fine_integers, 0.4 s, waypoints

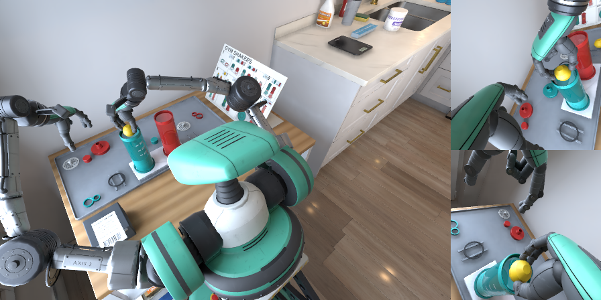R 568 114 235, 0 -1 -100, 87 49 -1, 35, tips 15 20 125, 24 70 126, 6 69 126, -10 43 56, -22 41 51. L 574 254 281, 0 -1 -100, -77 64 -1, 86, tips 16 4 124, 23 -97 125, 6 -97 125, -10 -40 66, -21 -39 59. Base. Camera -116 193 786, 53 -39 -75, -61 -79 -2
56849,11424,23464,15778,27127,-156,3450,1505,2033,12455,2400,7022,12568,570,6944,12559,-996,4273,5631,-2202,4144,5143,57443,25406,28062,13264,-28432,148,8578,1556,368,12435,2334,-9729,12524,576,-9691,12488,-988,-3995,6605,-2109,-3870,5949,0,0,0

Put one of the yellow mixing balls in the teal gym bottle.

56844,11426,23479,15778,27125,-155,4273,1503,1491,12450,2397,7611,12561,571,7639,12551,-1000,4231,5718,-2166,4147,5143,57444,25397,28063,13264,-28433,147,8596,1539,357,12437,2338,-9722,12524,582,-9709,12483,-995,-4072,6579,-2082,-3860,5947,-3,6,3
